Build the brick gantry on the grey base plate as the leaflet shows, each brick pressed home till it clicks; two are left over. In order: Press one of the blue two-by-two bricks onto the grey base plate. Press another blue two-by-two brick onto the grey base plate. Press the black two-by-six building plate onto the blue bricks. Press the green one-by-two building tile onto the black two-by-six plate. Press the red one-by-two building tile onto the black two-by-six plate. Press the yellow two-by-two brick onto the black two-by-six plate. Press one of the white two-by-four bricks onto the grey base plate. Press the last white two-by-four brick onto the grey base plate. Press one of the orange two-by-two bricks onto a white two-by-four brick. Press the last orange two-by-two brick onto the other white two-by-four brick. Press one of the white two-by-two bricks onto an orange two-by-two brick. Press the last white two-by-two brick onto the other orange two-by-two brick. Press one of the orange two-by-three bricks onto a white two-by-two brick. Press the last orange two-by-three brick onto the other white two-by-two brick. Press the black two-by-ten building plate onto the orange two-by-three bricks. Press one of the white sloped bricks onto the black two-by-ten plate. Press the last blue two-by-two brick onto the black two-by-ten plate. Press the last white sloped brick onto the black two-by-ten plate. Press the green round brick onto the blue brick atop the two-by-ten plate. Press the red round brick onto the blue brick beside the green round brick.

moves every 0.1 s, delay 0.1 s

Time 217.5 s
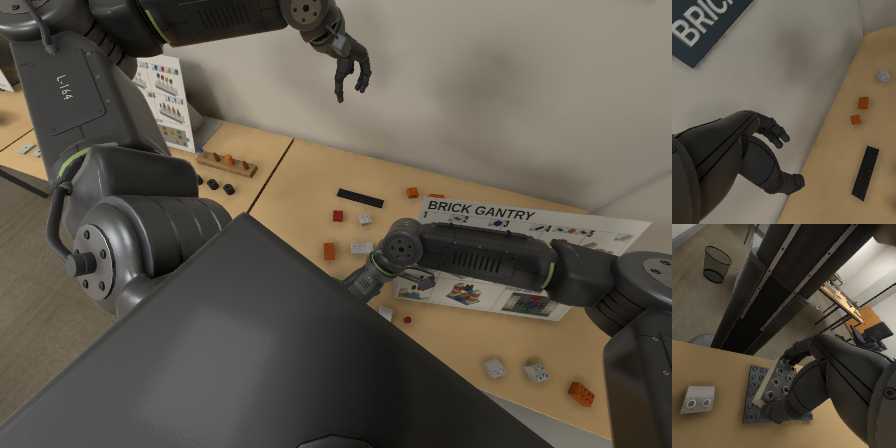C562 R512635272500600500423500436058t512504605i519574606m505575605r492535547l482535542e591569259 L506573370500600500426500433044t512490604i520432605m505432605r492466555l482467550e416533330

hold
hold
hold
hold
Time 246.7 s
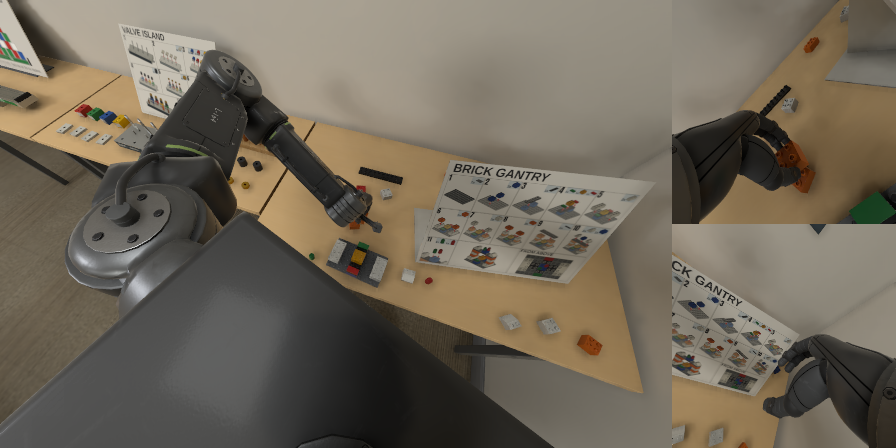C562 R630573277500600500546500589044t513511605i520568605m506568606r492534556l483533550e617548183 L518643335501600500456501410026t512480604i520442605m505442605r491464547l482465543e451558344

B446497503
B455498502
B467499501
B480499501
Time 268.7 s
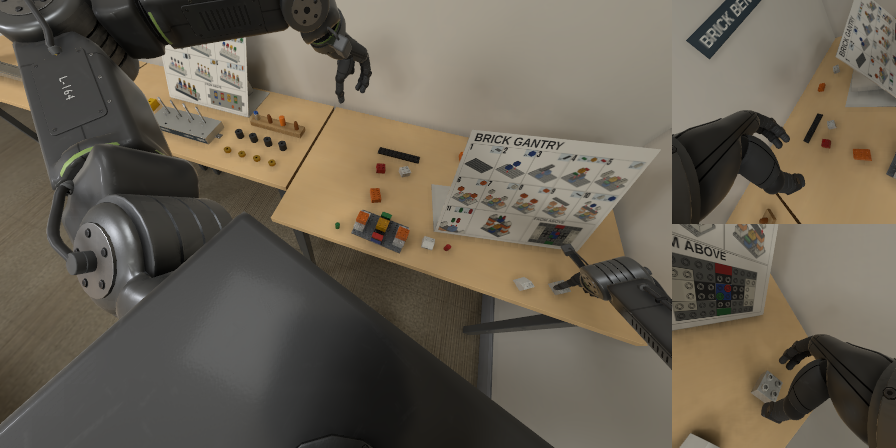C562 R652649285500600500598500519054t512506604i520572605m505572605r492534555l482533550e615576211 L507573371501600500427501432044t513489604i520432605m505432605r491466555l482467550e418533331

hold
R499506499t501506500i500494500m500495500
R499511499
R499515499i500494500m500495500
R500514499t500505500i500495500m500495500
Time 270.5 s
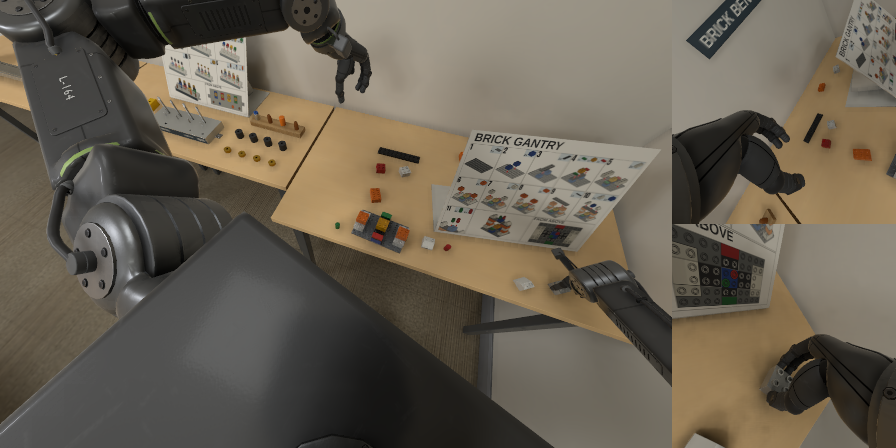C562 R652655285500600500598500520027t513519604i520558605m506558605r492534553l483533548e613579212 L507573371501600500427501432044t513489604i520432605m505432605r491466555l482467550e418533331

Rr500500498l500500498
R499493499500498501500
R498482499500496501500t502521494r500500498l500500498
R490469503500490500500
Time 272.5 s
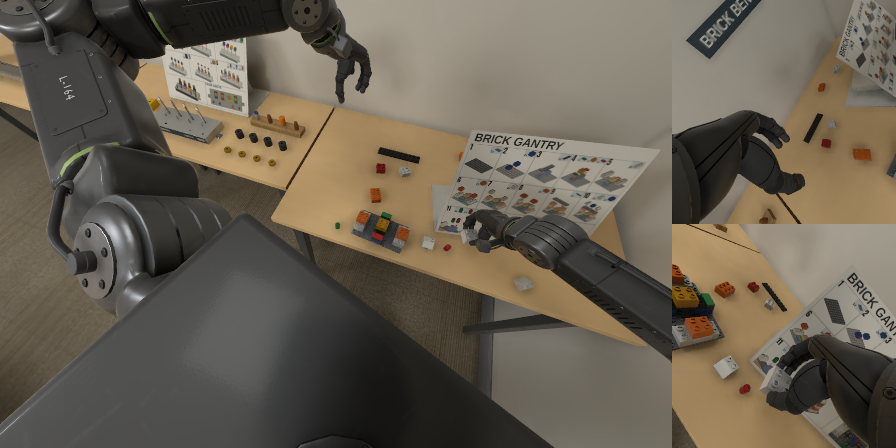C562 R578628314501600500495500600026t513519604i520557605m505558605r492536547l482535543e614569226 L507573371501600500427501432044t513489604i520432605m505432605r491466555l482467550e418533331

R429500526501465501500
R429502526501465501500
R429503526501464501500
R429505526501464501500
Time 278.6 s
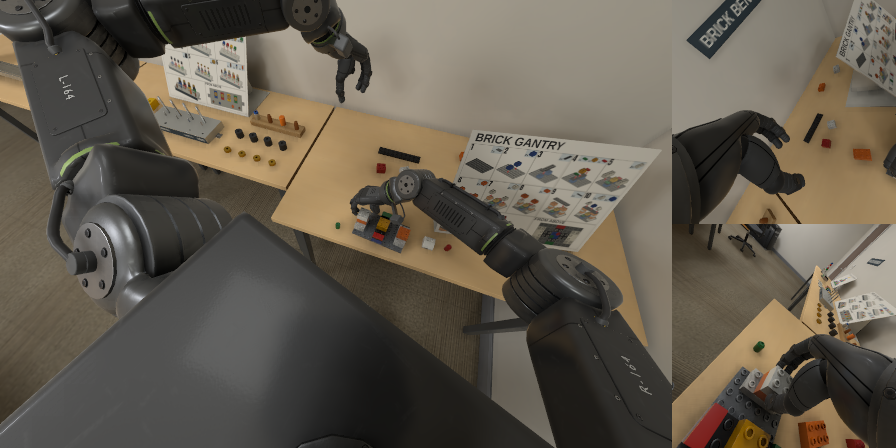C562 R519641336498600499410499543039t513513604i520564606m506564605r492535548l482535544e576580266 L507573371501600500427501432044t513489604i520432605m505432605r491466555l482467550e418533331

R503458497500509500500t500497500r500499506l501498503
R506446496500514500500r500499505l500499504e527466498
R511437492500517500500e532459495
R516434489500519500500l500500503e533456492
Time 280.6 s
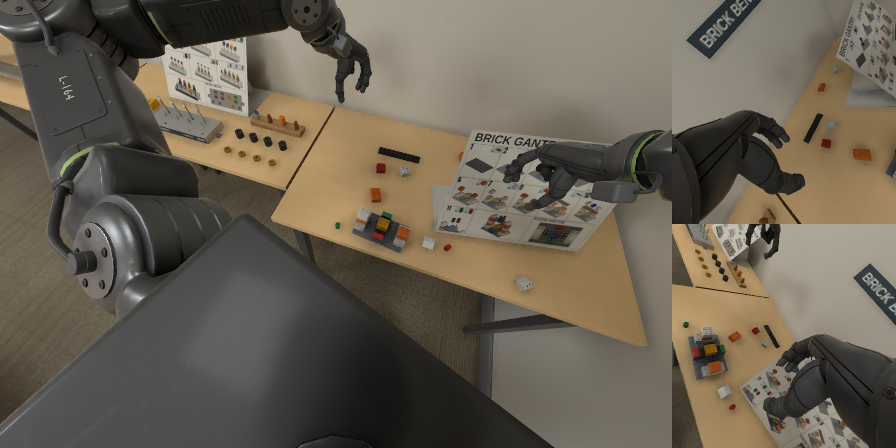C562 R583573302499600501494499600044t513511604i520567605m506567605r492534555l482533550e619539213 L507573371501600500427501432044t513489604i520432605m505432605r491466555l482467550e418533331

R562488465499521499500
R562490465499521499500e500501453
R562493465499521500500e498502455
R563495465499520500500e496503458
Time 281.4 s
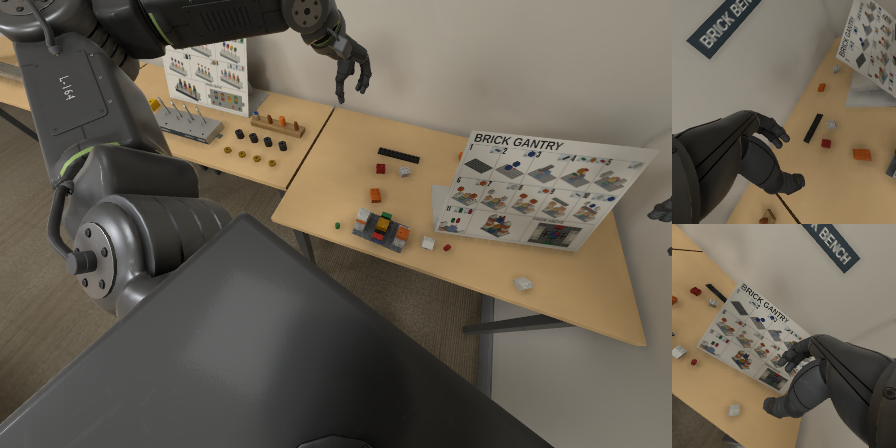C562 R622570281499600501538500593044t513511604i520567605m506567605r492534555l482533550e617541186 L507573371501600500427501432044t513489604i520432605m505432605r491466555l482467550e418533331

R533507481499511499500
R521508487499508499500
R510506493
hold
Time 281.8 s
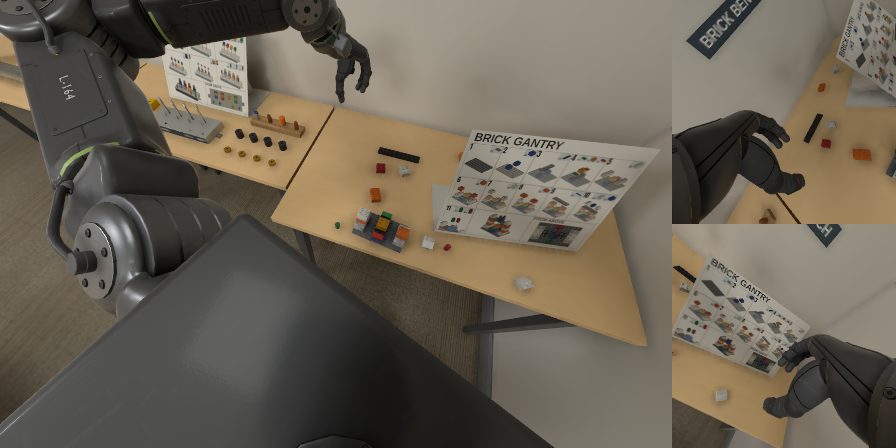C562 R629572277500600500545500589044t513511604i520567605m506567605r492534555l482533550e616543182 L507573371501600500427501432044t513489604i520432605m505432605r491466555l482467550e418533331

hold
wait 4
R498500500 L500499498
hold
hold
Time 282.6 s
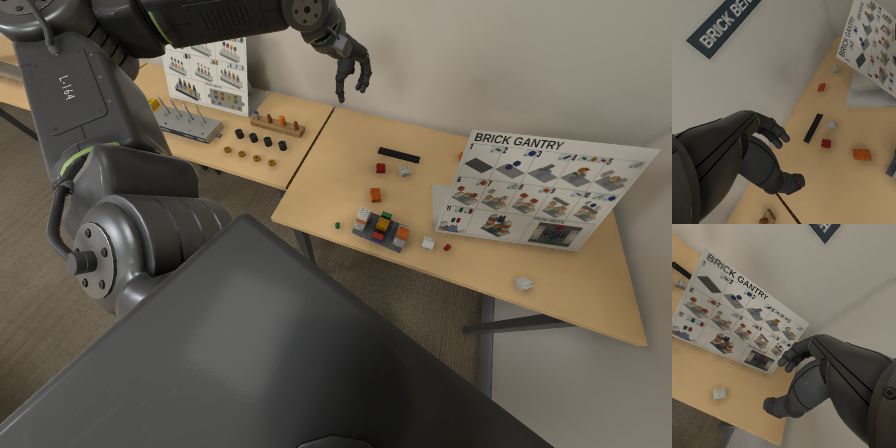C562 R630573277500600500546500589044t513511604i520567605m506567605r492534555l482533550e616543182 L507573371501600500427501432044t513489604i520432605m505432605r491466555l482467550e418533331

hold
hold
B504500500
B512501500
B522503500
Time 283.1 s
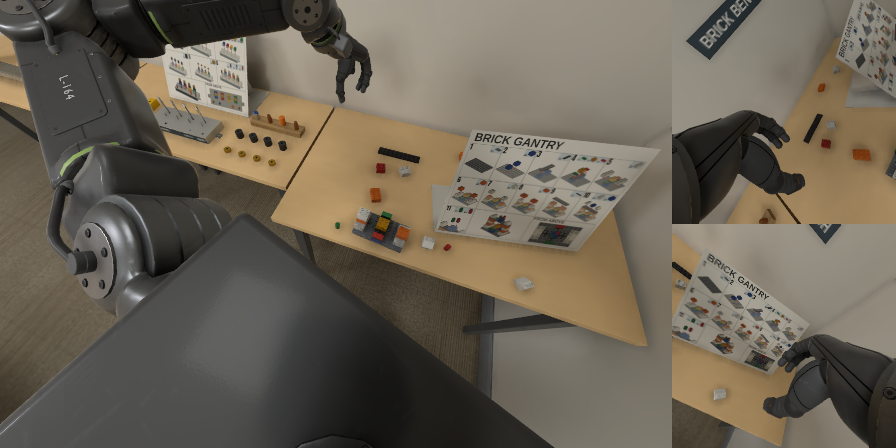C561 R630572277500600500546500589044t513511604i520567605m506567605r492534555l482533550e618543184 L507572371501600500427501432044t513489604i520432605m505432605r491466555l482467550e419533333

B530504499
B538504499
B545504499
B550505500
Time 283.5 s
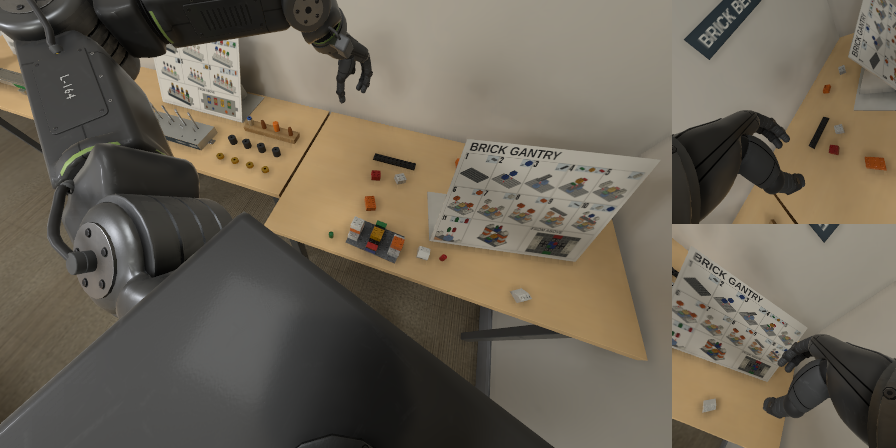C562 R630573277500600500546500589044t513511604i520567605m506567605r492534555l482533550e617543183 L507573371501600500427501432044t513489604i520432605m505432605r491466555l482467550e419533332

R500499499 B554506499
B557506499
B559506499
B559506500
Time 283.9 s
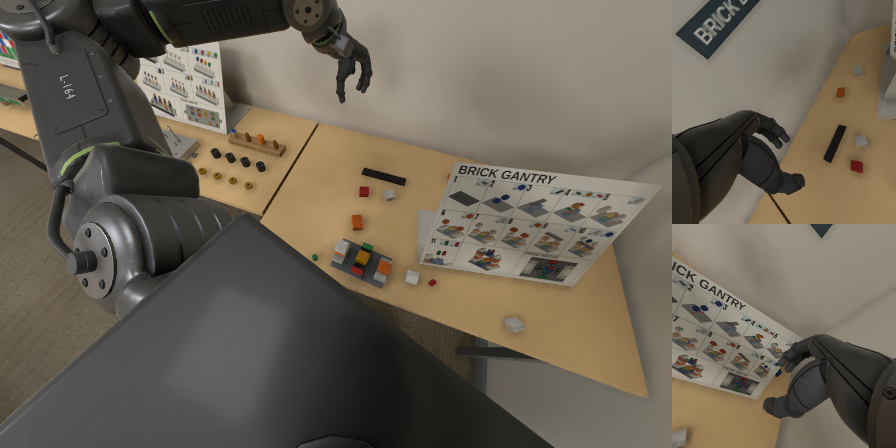C562 R630573277500600500546500589044t513511604i520567605m506567605r492534555l482533550e617543182 L507573371501600500427501432044t513489604i520432605m505432605r491466555l482467550e418533332

B557506499
B554506499
B550505499
B545505500
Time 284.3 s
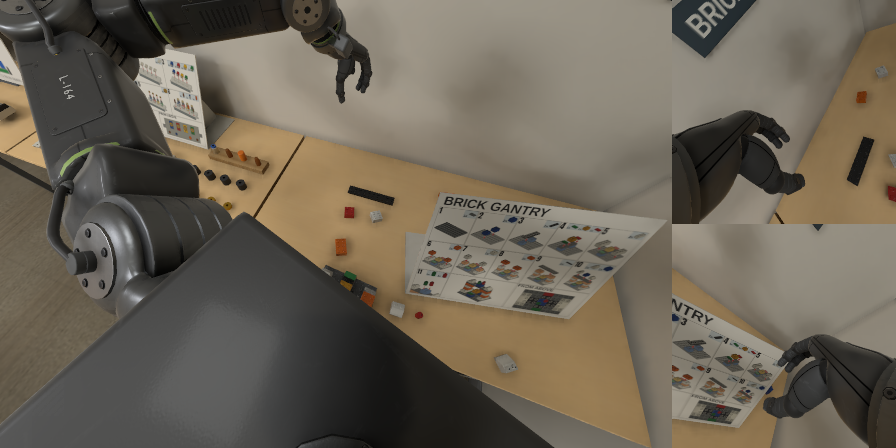C562 R629573277500600499546500589044t513511604i520567605m506567605r492534555l482533550e617543183 L507573371500600500427500432044t513489604i520432605m505432605r491466555l482467550e419533333

R499499498 B538504500
B530503500
B521502499
B512502499
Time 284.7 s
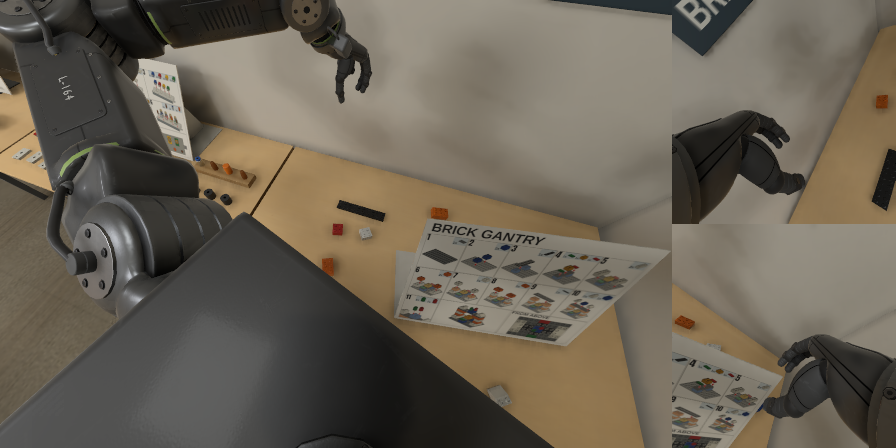C562 R629573276500600499546501589044t513511604i520567605m506567605r492534555l482533550e616543181 L507573370500600500427500432044t513489604i520432605m505432605r491466555l482467550e417533331

hold
hold
hold
hold
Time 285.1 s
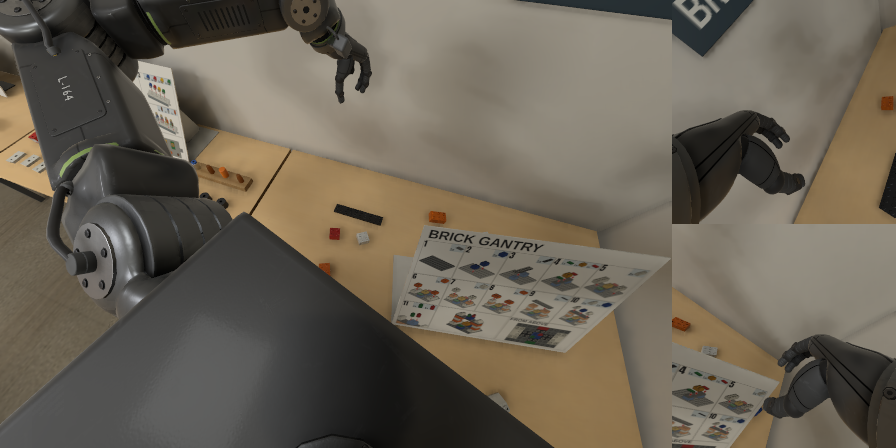C562 R630572277500600500546500589044t513511604i520567605m506567605r492534555l482533550e617543182 L507572371501600500427501432044t513489604i520432605m505432605r491466555l482467550e418533331

hold
hold
hold
hold
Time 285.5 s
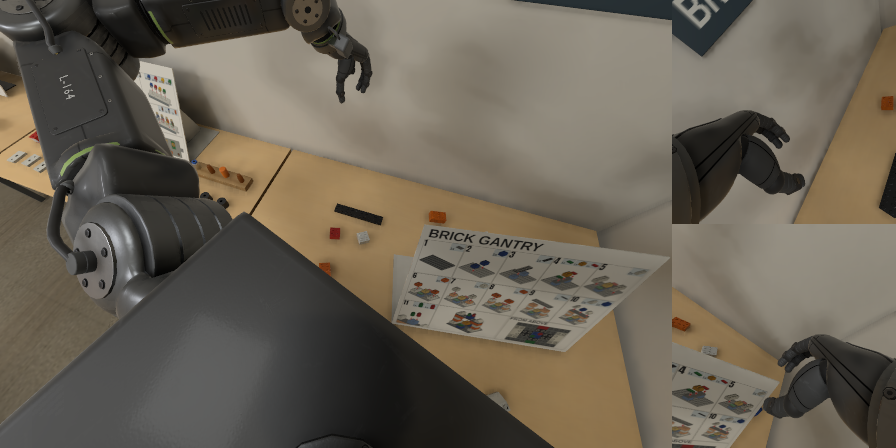C562 R630573277500600499546500589044t513511604i520567605m506567605r492534555l482533550e616543182 L507573371500600500427500432044t513489604i520432605m505432605r491466555l482467550e418533331

hold
hold
hold
L501494492500506500500t500504500i500495500m500495500
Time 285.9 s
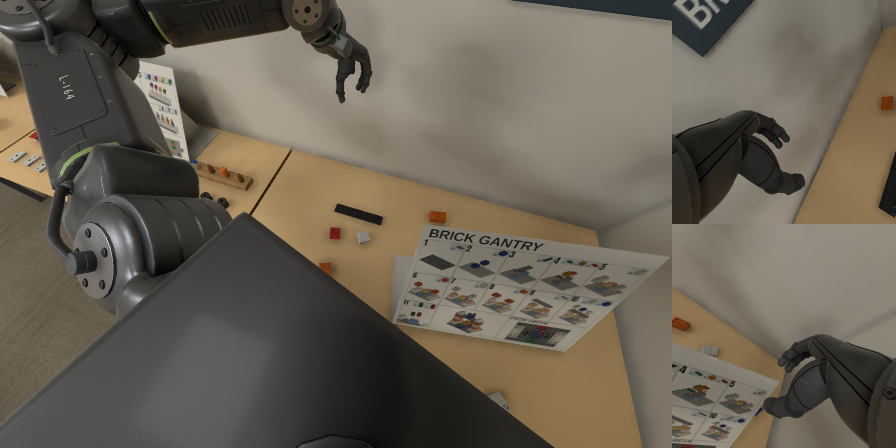C562 R630573277500600500546500589044t513511604i520567605m506567605r492534555l482533550e617543182 L507573371501600500427501432044t513489604i520432605m505432605r491466555l482467550e418533331

L504489483500512500500t500505500
L508491468500521500500
L511498456500528500500t500502500
L513509448500533500500
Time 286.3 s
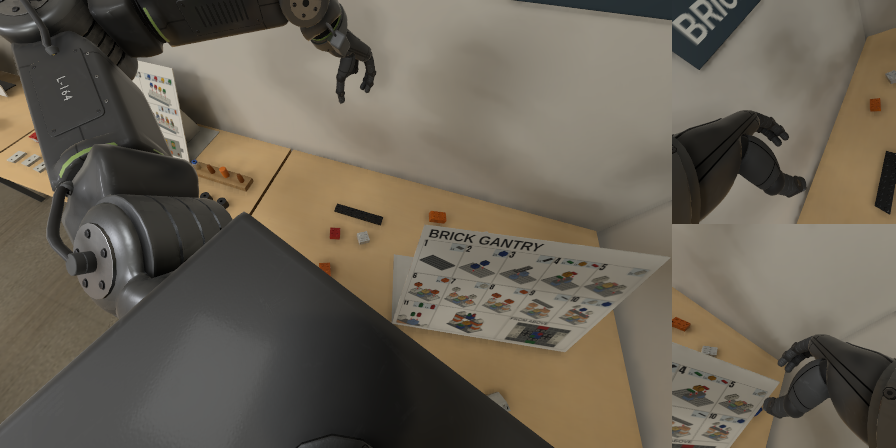C562 R630573277500600500546500589044t513511604i520567605m506567605r492534555l482533550e617543182 L509570363500600500415500447053t513494604i520428605m505427605r491466555l482467550e417534331

L514519446500535500500
L513529448499536500500
L513536452499536500500
L511542457499536499500e509505507
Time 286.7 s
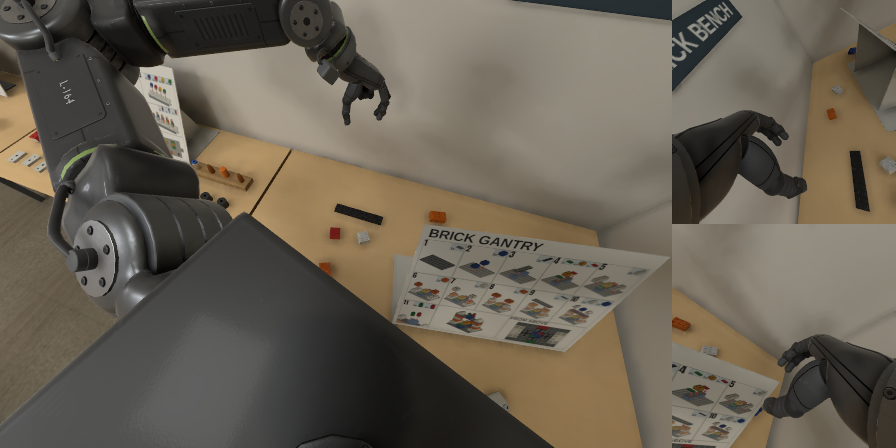C562 R630573277500600500546500589044t513511604i520567605m506567605r492534555l482533550e617543182 L513577348500600501402500479054t513494604i520428605m505427605r491466555l482467550e417536332

L510547461499536499500
L508551465499536499500
L507555469500536500500
L506557474500537500500
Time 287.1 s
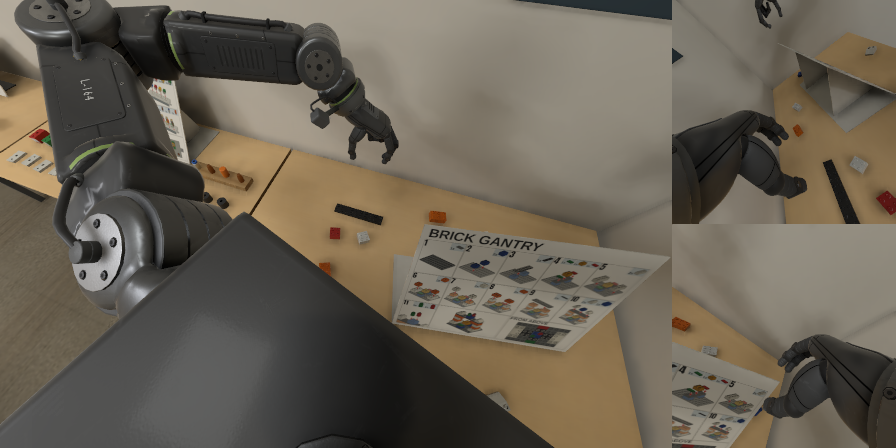C562 R630572277500600500546500589044t513511604i520567605m506567605r492534555l482533550e617543182 L517592336500600500402500520054t513494604i520428605m505427605r491466555l482467550e422538335

L505559478500537500500
L504559481499536499500e536518517
L503560484500536499500e538522516
L503560487500536499500
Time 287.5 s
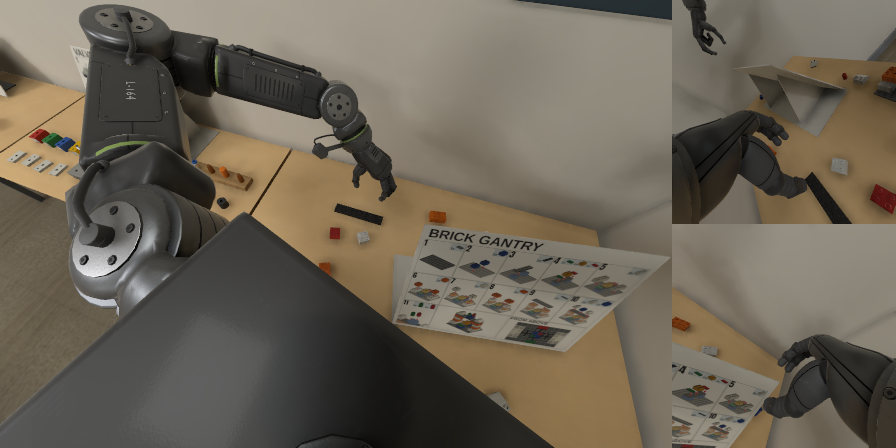C562 R630573277500600500546500589044t513511604i520567605m506567605r492534555l482533550e616543182 L519614328500600499421500562054t513494604i520428605m505427605r491466555l482467550e433544341

L502561489500536499500
L501561491500536499500
L501560493501535499500e544534506
L500555495501532500500e541530503
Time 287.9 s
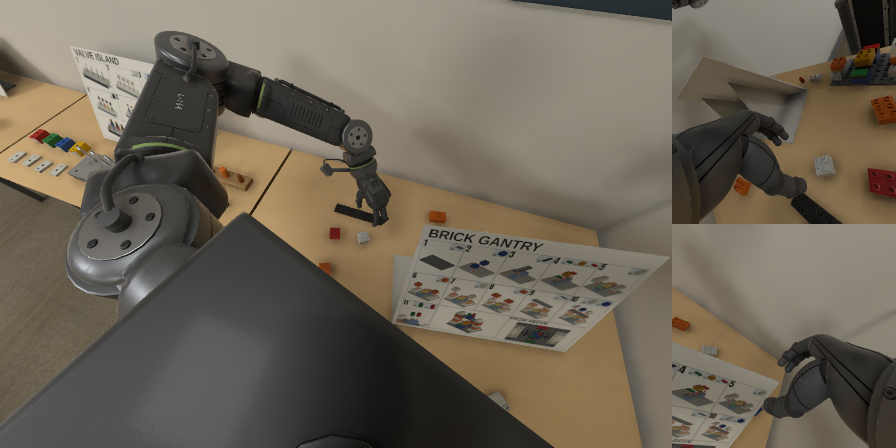C562 R630573277500600500546500589044t513511604i520567605m506567605r492534555l482533550e616543182 L520632326500600499448501585054t513494604i520428605m505427605r491466555l482467550e446555344

L500546497501527500500e537525501
L499534498501519500500
L499523499
L499512499501505499500
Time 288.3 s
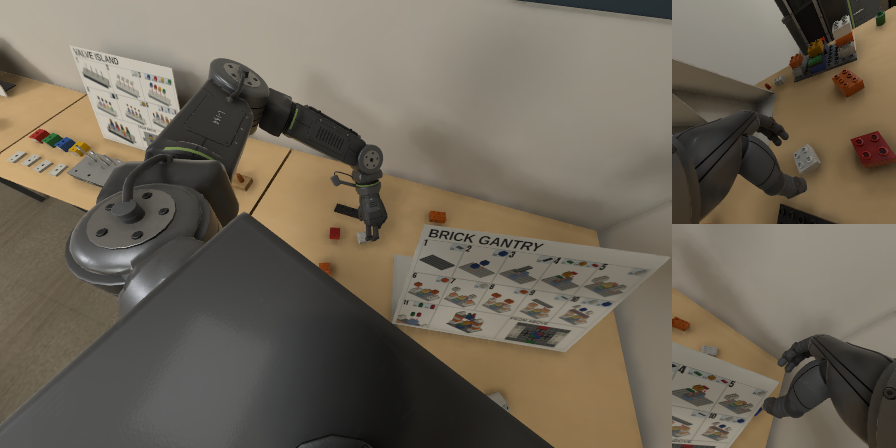C562 R630572277500600500546500589044t513511604i520567605m506567605r492534555l482533550e616543182 L520647325499600500476500597054t513494604i520428605m505427605r491466555l482467550e456562344

hold
hold
L499500500500500500500
hold
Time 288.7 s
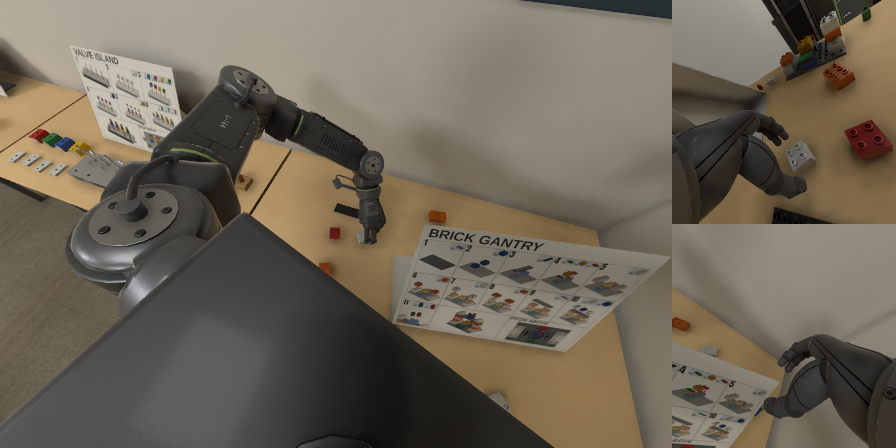C562 R630572277500600500546500589044t513511604i520567605m506567605r492534555l482533550e616543182 L520648325500600500477500597054t513494604i520428605m505427605r491466555l482467550e456563344

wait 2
Re500494500 L498505495500499500500t500494500i500506500m500505500
L497510492500498500500
L497514492i500506500
L497514495t500496500i500505500m500505500
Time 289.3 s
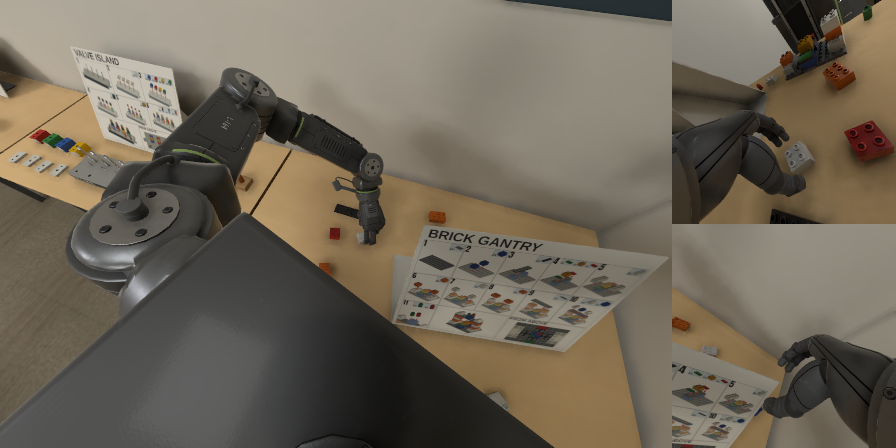C562 R630574277500600500546500589044t513511604i520567605m506567605r492534555l482533550e616543182 L519652323500600500476500597044t513489604i520433605m505432605r491466555l482467550e457565343

L499510498t500496500i500504500
L499507499t500496500i500505500m500504500
Lt500496500i500504500m500504500
Lt500496500i500504500m500504500
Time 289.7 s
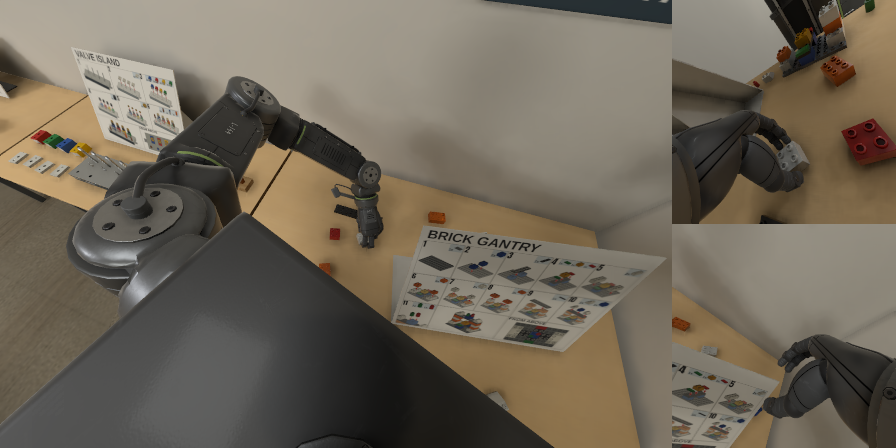C562 R630574277500600500546500589044t513511604i520567605m506567605r492534555l482533550e616543182 L519655323500600500476500597034t513485604i520439605m505437605r491466555l482467550e458567343

Lt500496500i500504500m500504500
Lt500496500i500504500m500504500
Lt500501500i500499500m500504500
Lt500501500m500502500
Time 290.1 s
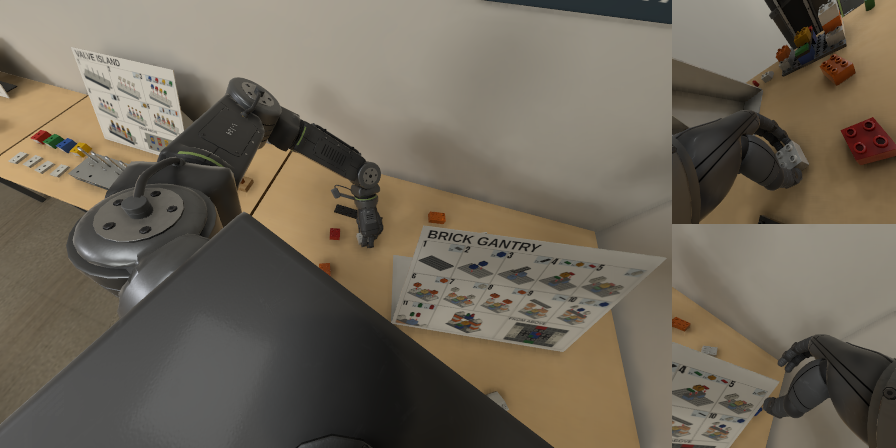C562 R630574277500600500546500589044t513511604i520567605m506567605r492534555l482533550e616543182 L519656323500600500476500597029t513483605i520441605m505440605r491466555l482467550e458567343

Lt500492498i500503499m500502499
Lt501482496i499508499m500505498r500500498l501500498
Lt502477494i499511498m500508497
Lm500509497r500500498
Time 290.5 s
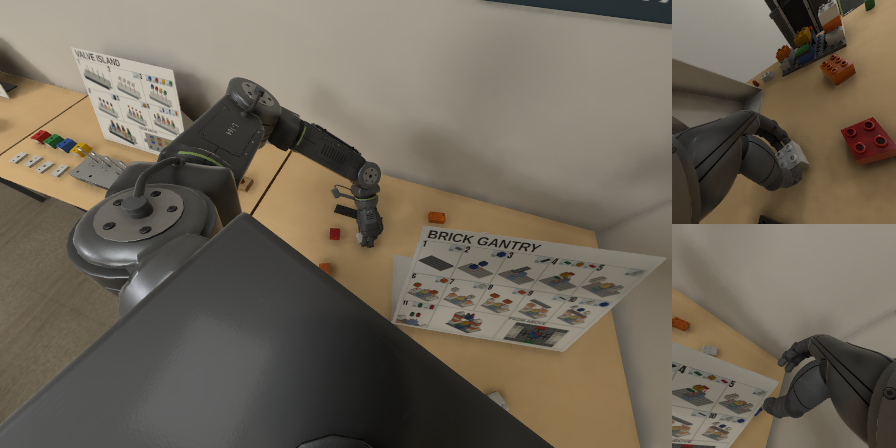C562 R630574277500600500546500589044t513511604i520567605m506567605r492534555l482533550e616543182 L519656323500600500476500597027t513481604i520441605m505441605r491466554l482467549e458567343

Li499511497m500510496r500500498l501500498
Lr500500498
L499493499500501499500m500510497r500500498l500500498
L499482499500502499500r500500498l500500498
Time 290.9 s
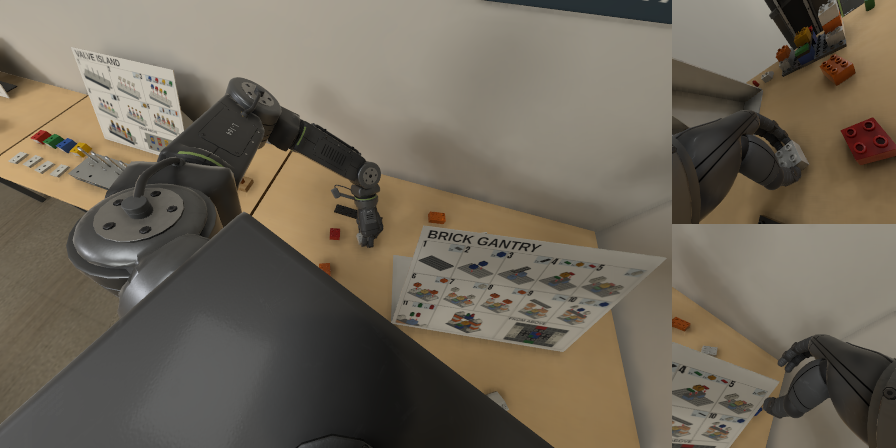C562 R630574277500600500546500589044t513511604i520567605m506567605r492534555l482533550e616543182 L519655323500600500476500597026t513480604i520442605m505441604r491466552l483467547e457567343

L498469492500505499500
L495459479500510500500r500500498l500500498e496475505
L492457463499514500500
L488462449499517501500
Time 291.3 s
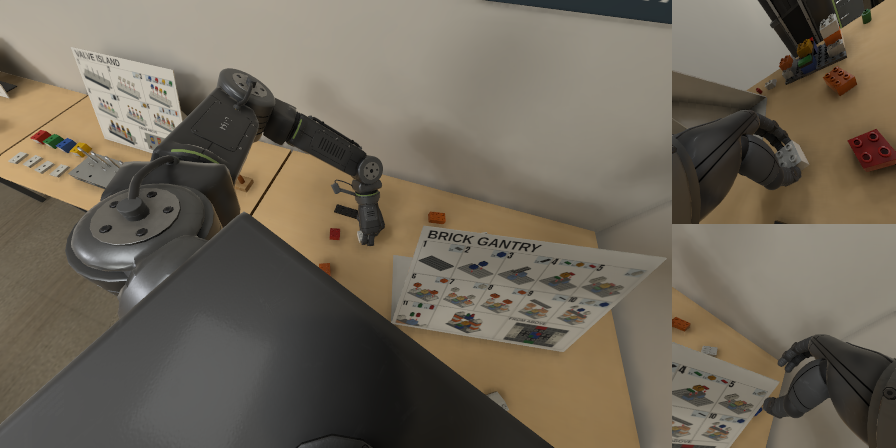C562 R630574277500600500546500589044t513511604i520567605m506567605r492534555l482533550e616543182 L519645319501600500482500598026t513480604i520442605m506441605r492466550l482467545e455560344

L487470439499518501500r500499498l500499499
L485477433499519501500e516491501
L485483431498519500500e523493501
L484488430498519500500e532497499
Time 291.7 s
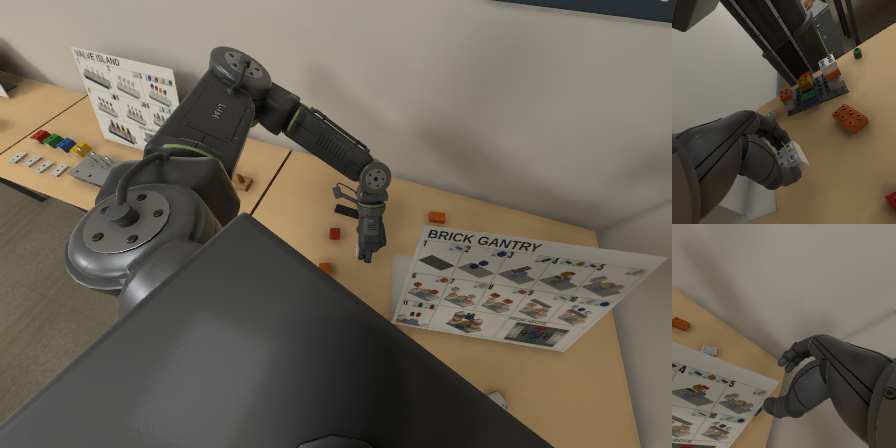C562 R630574277500600500546500589044t513511604i520567605m506567605r492534555l482533550e616543182 L515636300500600500502500600026t513480604i520442605m506441605r492465548l482466543e459556345

L484493429498519500500e538502498
L484496428498519501500e548507494
L484500429498518501500e553513490
L485504433498518501500e556516486
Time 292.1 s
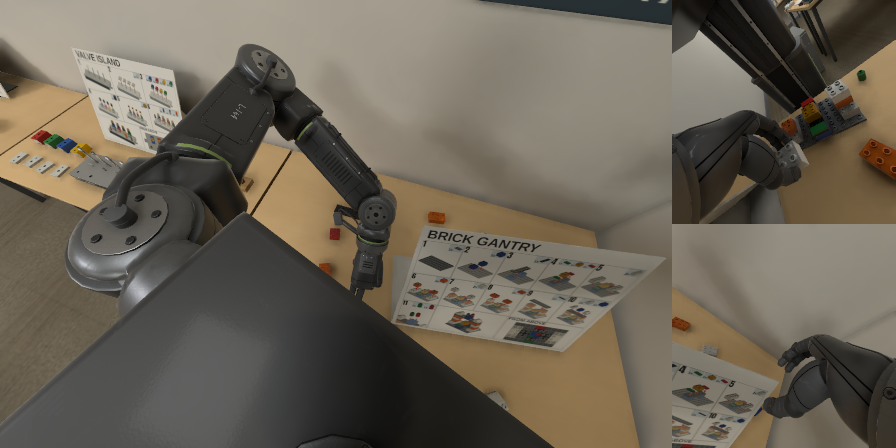C562 R630574277500600499546500589044t513511604i520567605m506567605r492534555l482533550e616543182 L510634277500600499523501597026t513481604i520442605m506441605r492465548l482466543e473557344

L487509442498515500500
L489514456499512500500
L492516472499508500500
L495515486
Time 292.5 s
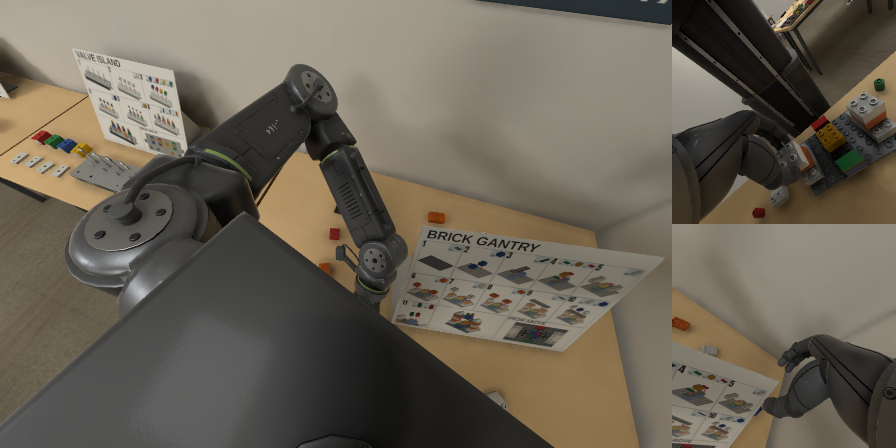C562 R630574277500600500546500589044t513511604i520567605m506567605r492534555l482533550e616543182 L506637260498600498539502592026t513481604i520442605m506441605r492465548l482466543e487563339

L497511494
L498507498
L499504499
hold
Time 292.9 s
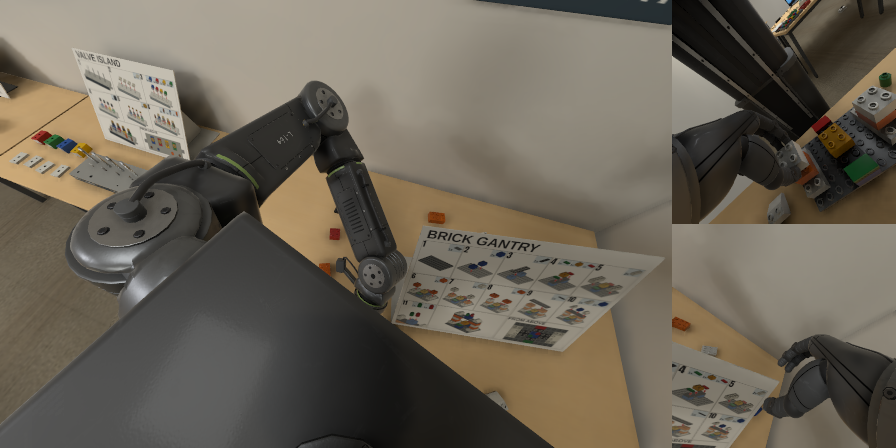C562 R630574277500600500546500589044t513511604i520567605m506567605r492534555l482533550e616543182 L506641257498600497541503591026t513481604i520442605m506441605r492465548l482466543e489566337

L499501500
hold
hold
hold
hold
